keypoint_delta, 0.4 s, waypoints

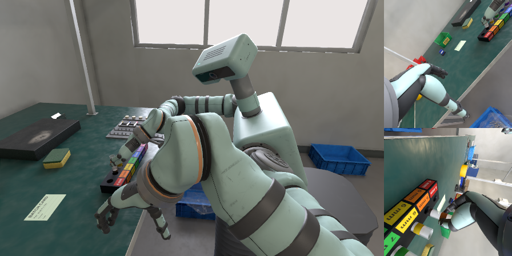R -256 413 579, -74 64 19, -25 0 -97, 6, tips 13 26 104, 14 50 105, 5 38 53. L -87 301 235, 0 100 0, 98 0 -20, 81, tips 13 10 103, 18 -89 104, 3 -90 105. Base. Camera 494, 1 44 90, 100 -1 0

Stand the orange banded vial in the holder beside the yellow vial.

R503511502494497490497496501t503515495i502484494m500500500 L500500500 B500500500
